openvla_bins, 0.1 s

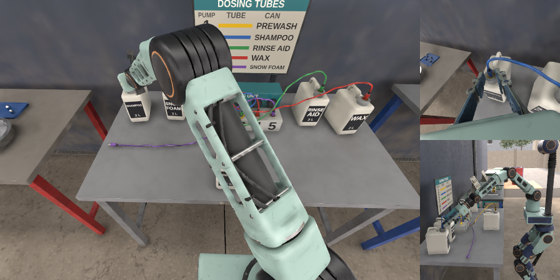R -332 -233 815, -47 -16 87, 82 -44 36, 30. Base. Camera 1450, 0 -66 -75

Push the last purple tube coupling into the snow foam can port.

135 134 115 121 133 127 55 128 128 128
